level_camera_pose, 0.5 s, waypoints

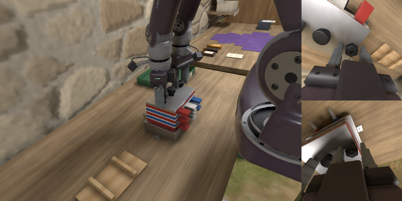R 95 359 659, 0 100 -1, 74 0 67, 44. L 16 360 538, 0 100 0, -22 0 -98, 44. Base. Camera 1324, -3 56 83, 100 6 0
R524590415500600499574500567044 L504590384500600500478500402044 B500500500

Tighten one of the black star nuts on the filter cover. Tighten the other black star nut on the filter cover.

R524590415501600500472500596044 L504590384501600499579499438044
